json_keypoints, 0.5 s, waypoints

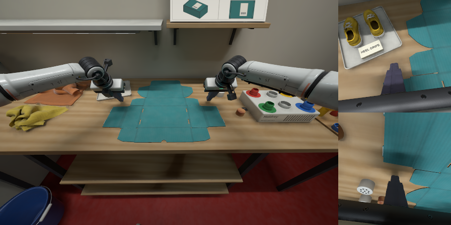R 719 -134 834, 50 8 -86, -16 99 0, 0. L 646 351 832, 51 8 -86, 15 -99 0, 0. Base. Head 8 42. Camera 153 12 1212, 74 10 -67, 14 -99 0
{"right": {"points": [659.2, -143.4, 937.2, 721.1, -143.5, 833.9, 717.9, -123.8, 833.9]}, "left": {"points": [584.5, 342.1, 934.9, 647.2, 341.4, 832.1, 644.2, 361.1, 832.0]}, "base": [0.0, 0.0, 0.000], "head": [0.140, 0.732]}

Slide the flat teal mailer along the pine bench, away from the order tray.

{"right": {"points": [659.8, -142.4, 913.4, 722.2, -142.7, 810.4, 719.0, -123.0, 810.4]}, "left": {"points": [584.4, 342.4, 912.2, 647.0, 341.8, 809.4, 644.0, 361.5, 809.3]}}
